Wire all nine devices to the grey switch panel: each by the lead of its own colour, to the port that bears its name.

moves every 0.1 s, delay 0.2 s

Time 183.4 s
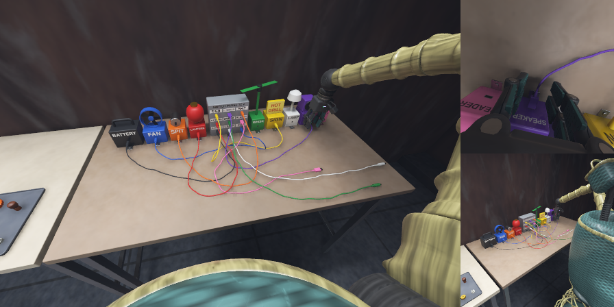C545 R606638450498599511402500481046e629524341 E487544

R504480476500508500500
R505485471499516500500
R504490470499519500500e504479480
R502493470499519500500e502480481
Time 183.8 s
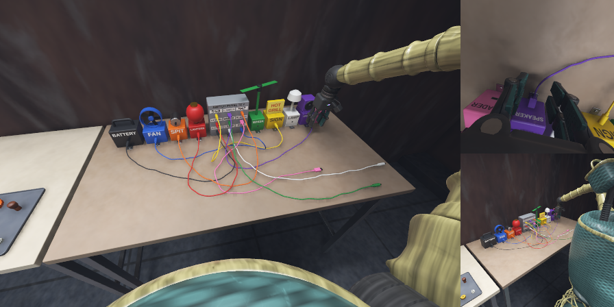C544 R607633444498599511401500486046e632518335 E487544

R500495469499519500500e497478484
R496496469499519500500e493477486
R492497469498519500500e490477488
R491499469498520500500e487477490
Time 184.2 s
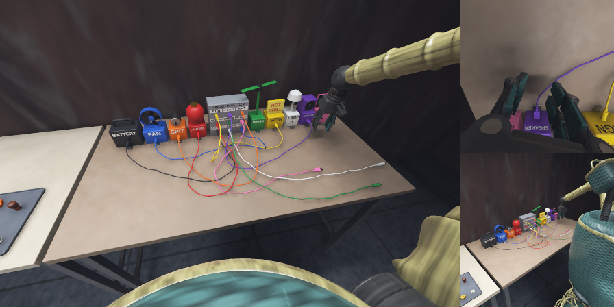C545 R608629431501599510401499515046e632508326 E487544

R489500470499520500500e484476491
R488501471499519500500e482477493
R487501471499518500500e481478494
R486501471499518500500e479479494
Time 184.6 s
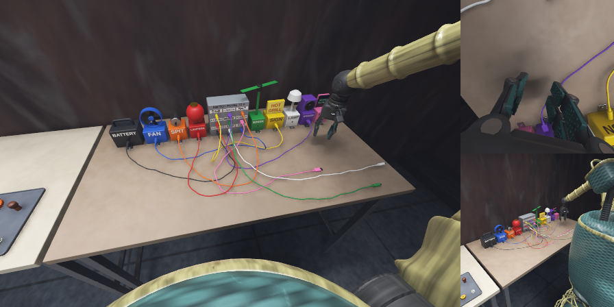C545 R605629417504600509410499543046e627498321 E487544

R486502471499519501500
R486501472499520501500
R486501472499519500500
R485502472499519500500e475482497
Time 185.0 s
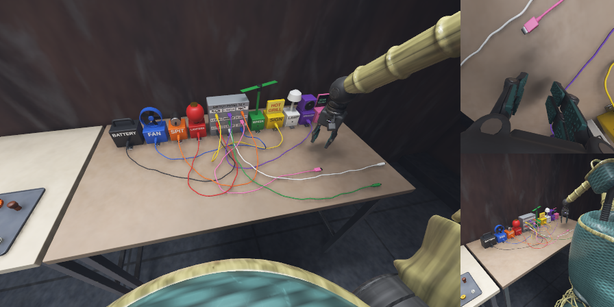C545 R599630405505600507426499567046e618488318 E487544

R485502472499519501500
R486502472499519501500
R486502472500519500500
R486502471500518500500
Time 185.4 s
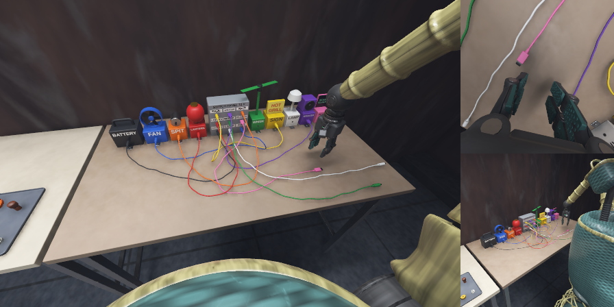C544 R593631393506600504449500586046e607480317 E487544

R485501471499515501500e480488495
R488502475499512501500e485491495
R493502485e491495498
Re498499499
